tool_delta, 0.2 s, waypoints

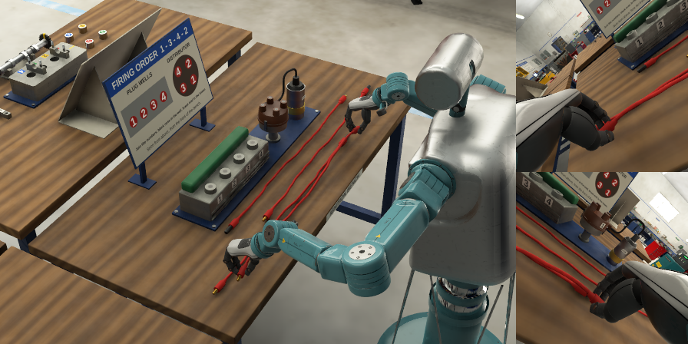R 299 1481 2053, -8 100 -1, -80 -5 59, 11, tips 15 34 124, 24 60 126, 7 60 126. L -57 1480 1431, -3 100 7, 92 5 -39, 11, tips 15 -34 124, 24 -60 126, 7 -60 126. Base. Camera 2339, -1 63 78, 100 1 0

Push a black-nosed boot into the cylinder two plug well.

R467520475494515513489t503528489i497485494m499486493 L547490479506516487489t503474489i498514494m499515493 B500500500
